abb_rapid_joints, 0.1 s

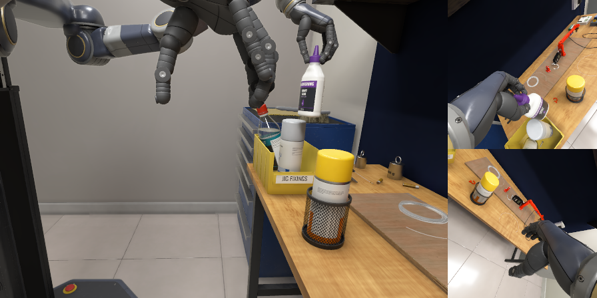R joints 69 76 -50 106 57 -102 12, 469 -393 313, -1 -23 -97, 100 0 -1, 85, tips 15 -4 124, 21 97 125, 4 97 125, -13 97 122, -28 97 106. L joints -19 101 42 19 -30 -77 -11, 728 0 385, 0 -15 -99, -93 36 -5, 21, tips 15 -29 124, 22 -64 125, 3 -66 126, -12 -59 122, -28 -61 109. Torso joints 535. Camera 471 -680 331, 5 96 -27, 100 -4 3
T_ROB_R: MoveAbsJ [68.7,75.7,-50.0,105.5,56.7,-101.6,11.7], vmax, fine, tool0;
T_ROB_R: g_MoveTo 85.4;
T_ROB_R: Set_thumb [14.8,-3.5,124.0];
T_ROB_R: Set_index [21.0,97.0,125.5];
T_ROB_R: Set_middle [3.9,96.9,125.5];
T_ROB_R: Set_ring [-12.6,97.3,121.8];
T_ROB_R: Set_little [-27.7,97.4,106.0];
T_ROB_L: MoveAbsJ [-19.4,100.7,42.1,19.2,-29.8,-76.8,-11.2], vmax, fine, tool0;
T_ROB_L: g_MoveTo 21.0;
T_ROB_L: Set_thumb [15.1,-29.2,123.8];
T_ROB_L: Set_index [22.1,-64.2,125.3];
T_ROB_L: Set_middle [3.4,-66.1,125.7];
T_ROB_L: Set_ring [-12.4,-58.8,121.7];
T_ROB_L: Set_little [-27.6,-60.9,109.0];
Set_torso [534.8];

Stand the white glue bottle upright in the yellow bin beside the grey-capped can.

T_ROB_R: g_MoveTo 85.5;
T_ROB_R: Set_thumb [14.8,-4.0,124.3];
T_ROB_R: Set_index [21.0,97.4,125.7];
T_ROB_R: Set_middle [3.8,97.1,125.1];
T_ROB_R: Set_ring [-12.5,97.5,121.8];
T_ROB_R: Set_little [-27.8,98.1,105.9];
T_ROB_L: MoveAbsJ [-14.5,102.2,41.9,17.6,-29.2,-77.5,-11.4], vmax, fine, tool0;
T_ROB_L: g_MoveTo 6.4;
T_ROB_L: Set_thumb [17.9,-58.6,112.0];
T_ROB_L: Set_index [20.6,-46.7,118.6];
T_ROB_L: Set_middle [4.3,-54.5,121.3];
T_ROB_L: Set_ring [-12.4,-58.7,121.8];
T_ROB_L: Set_little [-27.5,-60.8,109.0];
